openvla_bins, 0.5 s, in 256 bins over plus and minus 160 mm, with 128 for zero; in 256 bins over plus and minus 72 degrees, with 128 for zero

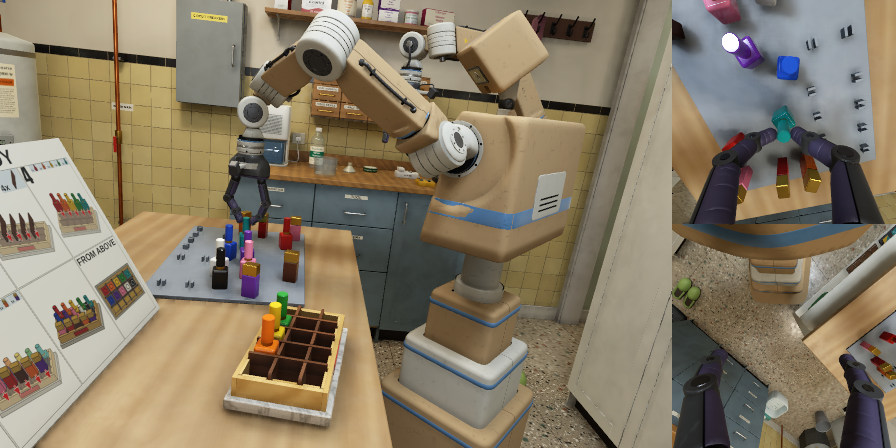R 181 -237 1203, -10 96 27, -68 13 -72, 126, tips 0 -74 146, 0 74 147. L -204 -14 995, -11 96 27, -98 -16 16, 14, tips 0 15 146, 0 -16 146. Base. Camera 1223, 10 -96 -27

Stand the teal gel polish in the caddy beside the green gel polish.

128 128 128 128 128 128 255 128 128 128 128 128 128 136 90 108 128 129 128 0 128 117 123 128 146 120 128 128 128
